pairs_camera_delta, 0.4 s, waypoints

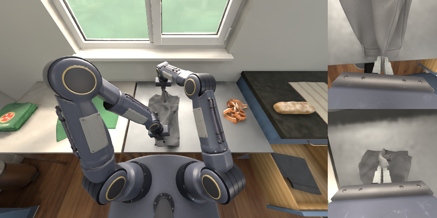R -3 -154 856, 0 37 93, 100 0 0, 4. L -1 176 676, 26 55 79, 97 -15 -21, 8. Base. Head 0 55. Camera 1110, 0 -57 -82

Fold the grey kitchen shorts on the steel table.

R: position x=-43 y=+17 z=+28 rotation rx=+0.5 ry=+0.0 rz=+0.0 grip=-3 | L: position x=-22 y=+13 z=+19 rotation rx=-0.1 ry=+3.8 rz=-2.9 grip=-7 | base forward=+0 left=+0 turn_left=+0.0 | head pan=-0.1 tilt=+0.0
